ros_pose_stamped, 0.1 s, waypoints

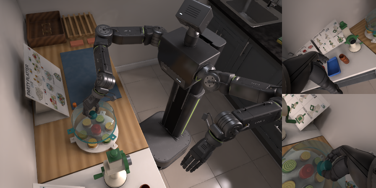R 597 -76 183, 0 0 -100, 100 -3 0, 24, tips 12 20 104, 21 57 105, 5 57 105, -9 35 47, -18 36 42. L 418 402 311, 0 0 -100, -100 0 0, 81, tips 13 10 103, 18 -89 104, 3 -90 105, -11 -90 102, -24 -88 86. Base. Camera 805 475 1062, -43 -45 -78, -78 62 8
right_pose: {position: {x: 0.5966, y: -0.0762, z: 0.1826}, orientation: {x: -0.718, y: -0.696, z: 0.001, w: 0.002}}
right_gripper: {position: 0.0244}
right_thumb: {thumb_x: 0.0125, thumb_y: 0.0200, thumb_z: 0.1042}
right_index: {index_x: 0.0206, index_y: 0.0565, index_z: 0.1054}
right_middle: {middle_x: 0.0051, middle_y: 0.0575, middle_z: 0.1050}
right_ring: {ring_x: -0.0087, ring_y: 0.0354, ring_z: 0.0467}
right_little: {little_x: -0.0183, little_y: 0.0355, little_z: 0.0424}
left_pose: {position: {x: 0.4180, y: 0.4018, z: 0.3107}, orientation: {x: 0.707, y: -0.707, z: -0.001, w: 0.001}}
left_gripper: {position: 0.0806}
left_thumb: {thumb_x: 0.0126, thumb_y: 0.0104, thumb_z: 0.1033}
left_index: {index_x: 0.0178, index_y: -0.0890, index_z: 0.1043}
left_middle: {middle_x: 0.0033, middle_y: -0.0895, middle_z: 0.1052}
left_ring: {ring_x: -0.0106, ring_y: -0.0901, ring_z: 0.1021}
left_little: {little_x: -0.0237, little_y: -0.0879, little_z: 0.0857}
base: {forward: 0.0000, left: 0.0000, turn_left: 0.000}

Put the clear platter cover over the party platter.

right_pose: {position: {x: 0.6012, y: -0.0575, z: 0.1419}, orientation: {x: -0.721, y: -0.693, z: 0.001, w: 0.001}}
right_gripper: {position: 0.0097}
right_thumb: {thumb_x: 0.0146, thumb_y: 0.0387, thumb_z: 0.0985}
right_index: {index_x: 0.0186, index_y: 0.0463, index_z: 0.1024}
right_middle: {middle_x: 0.0047, middle_y: 0.0493, middle_z: 0.1020}
right_ring: {ring_x: -0.0084, ring_y: 0.0351, ring_z: 0.0470}
right_little: {little_x: -0.0178, little_y: 0.0351, little_z: 0.0428}
left_pose: {position: {x: 0.4177, y: 0.4012, z: 0.3112}, orientation: {x: 0.707, y: -0.707, z: 0.000, w: 0.001}}
base: {forward: 0.0000, left: 0.0000, turn_left: -0.001}
